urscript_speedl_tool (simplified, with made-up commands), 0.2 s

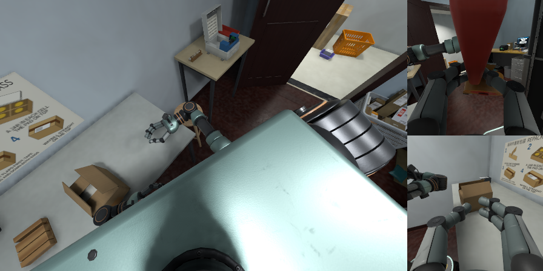R -249 581 268, -80 14 -58, -58 0 81, 12, tips 0 -15 145, 12 14 146, -12 14 147. L -150 585 29, 93 -11 35, 36 17 -92, 16, tips 0 17 145, 12 -16 147, -12 -16 146. Base. Camera 821, 0 90 44, 100 0 0

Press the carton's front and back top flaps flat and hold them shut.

right: speedl(in_tool([0.000, 0.000, 0.000, 0.00, 0.00, 0.00]), a=5)
right: rq_move(230)
right: set_thumb([0.000, 0.000, 0.000])
right: set_index([0.000, 0.000, 0.000])
right: set_middle([0.000, 0.000, 0.000])
left: speedl(in_tool([0.001, 0.146, 0.081, 0.37, 0.42, 0.74]), a=5)
left: rq_move(253)
left: set_thumb([0.000, 0.000, 0.000])
left: set_index([0.000, 0.000, 0.000])
left: set_middle([0.000, 0.000, 0.000])
set_base([0.000, 0.000, 0.00])
